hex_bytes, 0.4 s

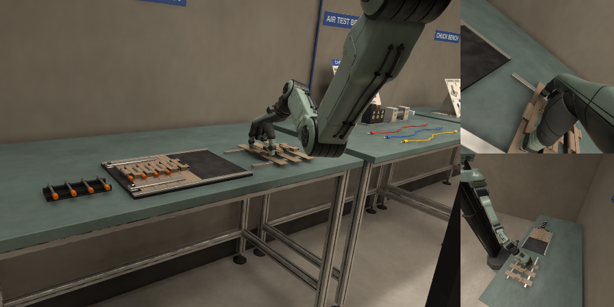R 143 368 1280, 0 100 0, -58 0 81, 68, tips 20 -3 148, 19 115 150, 8 52 90, -13 48 80. Camera 403, 2 30 95, 100 -7 0

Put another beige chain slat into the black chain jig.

8008008008008008007D37F68608028007CD800800800800800800800
